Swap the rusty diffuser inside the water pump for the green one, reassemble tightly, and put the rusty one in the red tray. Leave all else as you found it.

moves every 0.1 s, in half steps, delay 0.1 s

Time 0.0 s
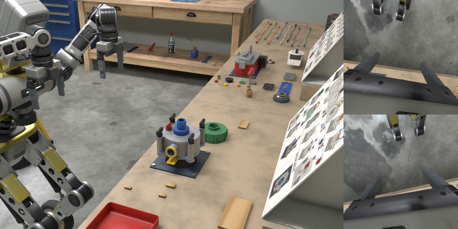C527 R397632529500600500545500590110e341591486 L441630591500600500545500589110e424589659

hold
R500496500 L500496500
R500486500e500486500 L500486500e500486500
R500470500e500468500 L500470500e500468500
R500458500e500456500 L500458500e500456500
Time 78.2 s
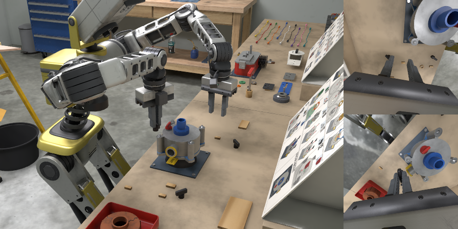C527 R486643507500600499580501560009e450581445 L540648535499600500412499548036e516579601

R506532517 L575550529501406497500e509522492
R502532503 L561564523499422498500
R500530500 L544576517499444498500
R500518500 L524578511500470500500e518554498
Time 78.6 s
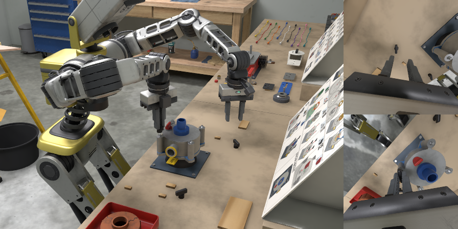C527 R488649513500600500580500560009e457582449 L555658541500600500401500483036e518585600

R500506500 L507566503
L500540500
hold
hold
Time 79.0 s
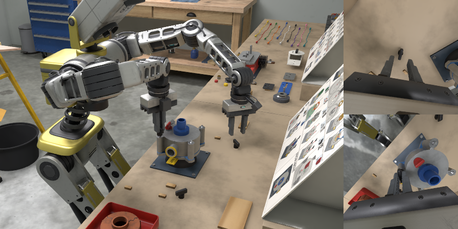C527 R488652513500600500580500560009e458583449 L558672542499600500405499470036e521593600

hold
R500504500500538500500 L502518499
R500504500500578500500e497484507 L502538499
R500504500500594500500 L502550499502498499500
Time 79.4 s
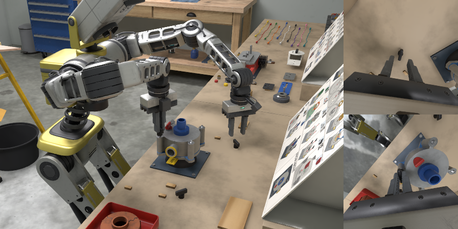C527 R488652513500600500586500551009e458582450 L558673542500600500404500471036e521594599

R500504500500596500500 L502544499
R500504500500596500500e495480508 L502526499
R500502500500590500500
R500498500500558500500 L500500500
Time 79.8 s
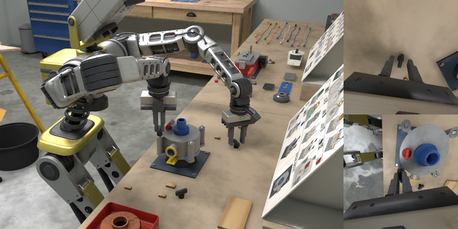C527 R488652513500600500599500485009e457578451 L558682542500600501405500470036e522599597

R500494500
hold
hold
R500494500500502500539 L500500500500500500464
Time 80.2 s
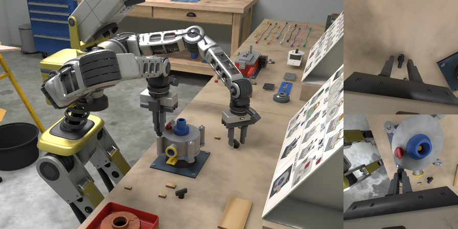C527 R488652513500600500592500461009e457577452 L558682542500600500405500470036e522599598

L500500500
hold
hold
hold
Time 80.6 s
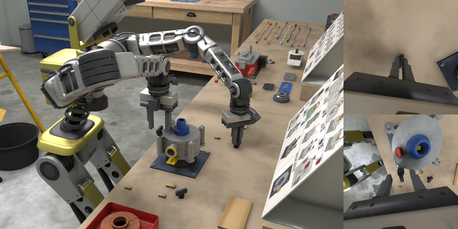C527 R488651513500600500592500460048e456576452 L558682542500600500405500470009e522599598

hold
R485502491500494500500 L500484500
R457506473500486500500 L500454500
R442506475500482500500 L498426504
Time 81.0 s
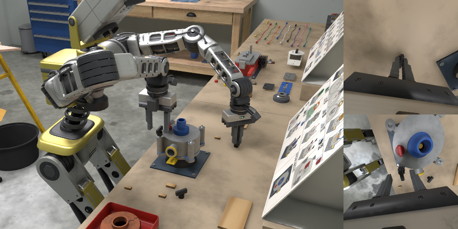C527 R486651512500600500593500463048e455577451 L558679542500600500405500470009e522598598

R442502501500480500500e478496488 L492414510500496500500
R461500536500478500500e513484518 L483418525500492500500
R488500560500478500500e544480544 L468428543498486501500
R517502558501478502500 L459436559499480503500
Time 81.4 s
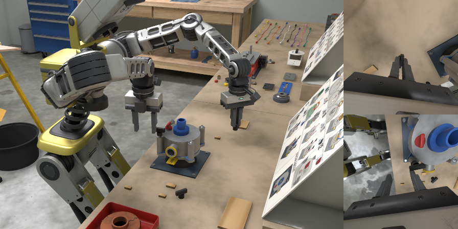C527 R476652514501600500597499477048e451576448 L555662545501600500406501466009e520588603

R542500537501478502500 L454442566501478502500
R551500499500478500500 L451444566501478502500
R546500460500480500500 L451444566501476502500
R524500436500480500500 L455448564501476502500e470478577
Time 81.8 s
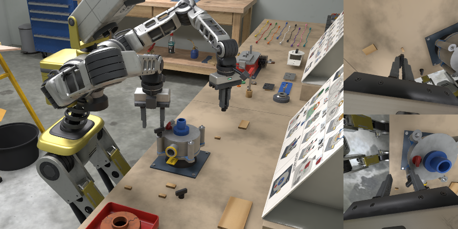C527 R484652519500600500600500493047e460576455 L546649559501600499413500451009e515577619

R493500429501480497500 L457452560501480502500
R467502447501478497500 L468466543501486502500
R448502481500478500500 L485482521
R451502516498478501500e495488503
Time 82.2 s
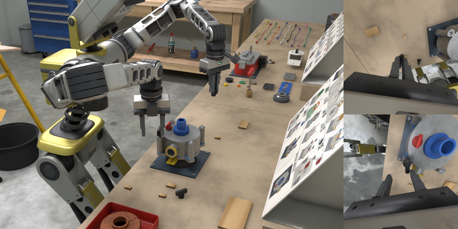C527 R482652507501600501600499509048e450582444 L538641569500600499420500441009e508573634

R467500549498480501500
R495500560498480501500
R526500552501478502500
R548500520501478502500
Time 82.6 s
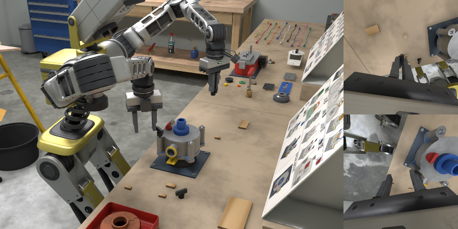C527 R477652516500600499597500524047e454578449 L538640570500600500420500441009e508573634

R557500481502478499500
R545500451502480499500
R521502431502480499500e452518457
R489502436499480498500e445516457
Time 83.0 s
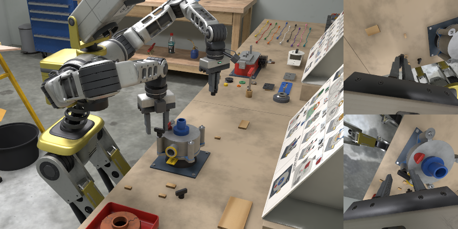C527 R487652511500600500592500539048e456582448 L538641570500600500420500441009e508573634

R460500462499478498500e451512467
R448500497498478501500
R452500532498480501500
R473500555500480500500
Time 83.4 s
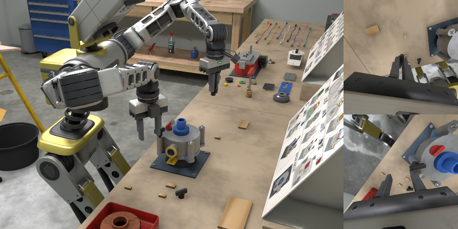C527 R479652505500600500585500553048e447584442 L538640569500600500420500441009e508573634

R504500559500478500500
R535502537501478502500
R560502505501478502500
R561500469502478499500e497516492
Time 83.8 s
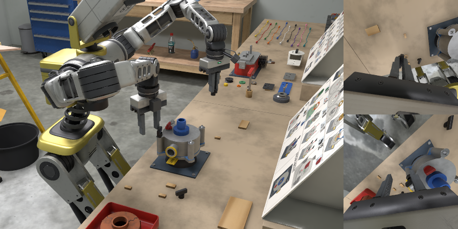C527 R482652514500600500575500566047e456582448 L538641570500600500420500441009e508573634

R545500444502480499500e471516473
R513500438500480500500
R478502450500480500500
R453502477499480498500
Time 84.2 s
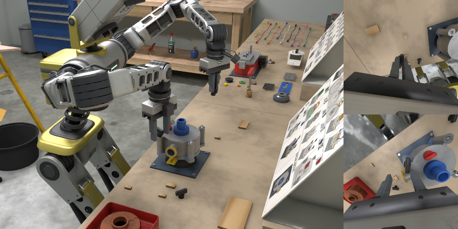C527 R488652504500600501564500577048e452586444 L538641570500600500420500441009e508573634

R441500511499478498500
R456500539498478501500
R483500556499478503500
R521500548501480502500e549484538
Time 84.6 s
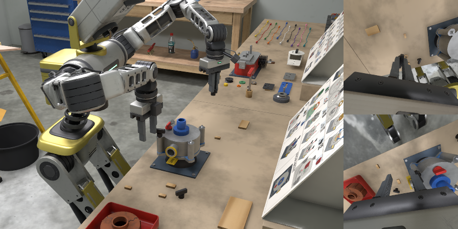C527 R479653507500600500552500586047e448586441 L538640570500600500420500441009e508573634

R552500527500478500500
R565500495502484499500
R560500465502492499500
R532500473
